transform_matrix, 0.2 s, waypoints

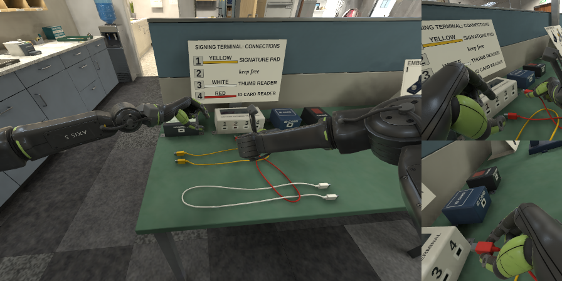R 661 -152 55, 84 9 -53, 13 -99 5, 6, tips 15 31 124, 16 58 125, 7 45 62, -10 43 56, -22 42 50. L 561 76 161, 17 -71 -68, -80 30 -52, 16, tips 15 -25 125, 15 -69 126, 7 -44 74, -10 -40 66, -22 -39 60. Base. Head 5 39. Camera 108 9 452, 77 7 -63, 9 -100 0
right matrix: 0.523 0.130 0.842 0.661 0.107 -0.991 0.086 -0.152 0.845 0.045 -0.532 0.055; gripper: 0.006; thumb: 0.015 0.031 0.124; index: 0.016 0.058 0.125; middle: 0.007 0.045 0.062; ring: -0.010 0.043 0.056; little: -0.022 0.042 0.050
left matrix: -0.576 -0.799 0.172 0.561 -0.631 0.301 -0.715 0.076 0.519 -0.520 -0.678 0.161; gripper: 0.016; thumb: 0.015 -0.025 0.125; index: 0.015 -0.069 0.126; middle: 0.007 -0.044 0.074; ring: -0.010 -0.040 0.066; little: -0.022 -0.039 0.060
base: 0.000 0.000 0.000
head: 0.093 0.681

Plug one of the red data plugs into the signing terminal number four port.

right matrix: 0.522 0.132 0.842 0.667 0.108 -0.990 0.088 -0.149 0.846 0.045 -0.532 0.051; gripper: 0.000; thumb: 0.016 0.043 0.121; index: 0.018 0.045 0.121; ring: -0.010 0.042 0.056
left matrix: -0.577 -0.799 0.172 0.560 -0.631 0.302 -0.714 0.076 0.519 -0.520 -0.678 0.161; thumb: 0.016 -0.025 0.125; middle: 0.007 -0.043 0.074; little: -0.021 -0.039 0.060
head: 0.092 0.681
